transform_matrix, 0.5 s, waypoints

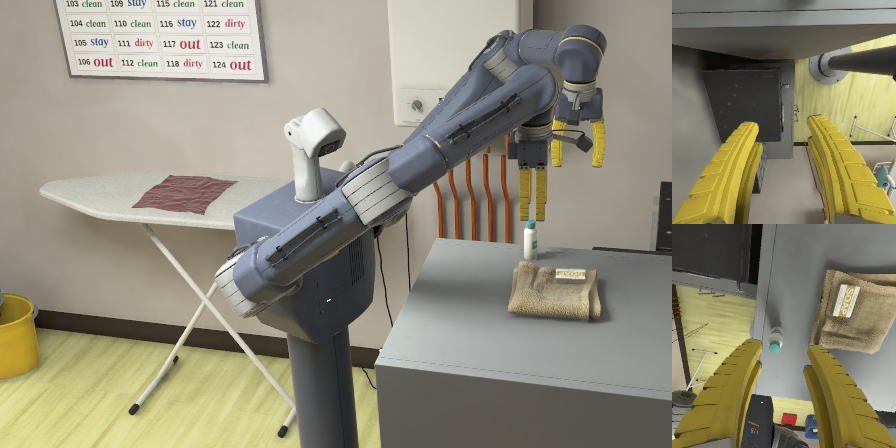R 537 67 116, 1 0 -100, 42 -91 1, 56. L 519 289 127, 0 0 -100, -90 -43 0, 60. Camera 1333 -1443 946, -58 68 -44, 78 62 -8
right matrix: 0.908 0.420 0.009 0.537 0.420 -0.908 -0.001 0.067 0.008 0.005 -1.000 0.116; gripper: 0.056
left matrix: 0.428 -0.904 -0.001 0.519 -0.904 -0.428 0.004 0.289 -0.005 -0.001 -1.000 0.127; gripper: 0.060

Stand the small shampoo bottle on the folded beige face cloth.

right matrix: 0.908 0.419 0.002 0.524 0.419 -0.908 0.001 0.074 0.002 0.000 -1.000 0.108; gripper: 0.055
left matrix: 0.428 -0.904 -0.001 0.520 -0.904 -0.428 0.005 0.289 -0.005 -0.001 -1.000 0.127; gripper: 0.059
